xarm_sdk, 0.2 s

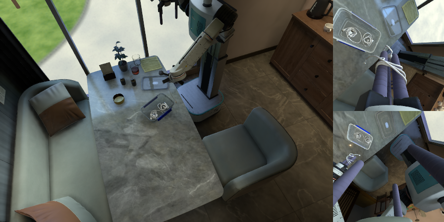R 427 38 1437, 0 0 -100, 0 -100 0, 116. L 562 292 1137, -9 -55 -83, -51 -69 51, 12. Camera 1035 1133 2218, -25 -49 -84, -86 51 -5
right.set_servo_cartesian([427.0, 37.6, 1437.5, 179.9, 0.2, 0.0])
right.set_gripper_position(850)
left.set_servo_cartesian([561.9, 291.6, 1136.8, 148.3, -13.0, -28.9])
left.set_gripper_position(89)

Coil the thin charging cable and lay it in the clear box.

right.set_servo_cartesian([426.7, 37.7, 1437.6, 180.0, 0.1, 0.0])
left.set_servo_cartesian([580.8, 268.4, 1130.8, 149.9, -13.0, -12.7])
left.set_gripper_position(52)
